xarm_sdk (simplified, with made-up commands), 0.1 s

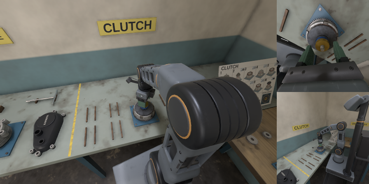R 376 -56 127, 2 0 -100, 67 -74 2, 58. Base. Head -23 46. Camera 14 135 611, 64 -28 -72, -39 -92 0
arm.set_servo_cartesian([375.9, -56.2, 127.3, 179.0, -0.7, 42.4])
arm.set_gripper_position(525)
base.move(0.0, 0.0, 0.0)
head.move(-23.2, 45.8)

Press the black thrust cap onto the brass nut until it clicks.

arm.set_servo_cartesian([390.3, -58.9, 145.4, 179.0, -5.0, 41.5])
base.move(-0.1, 0.0, 0.0)
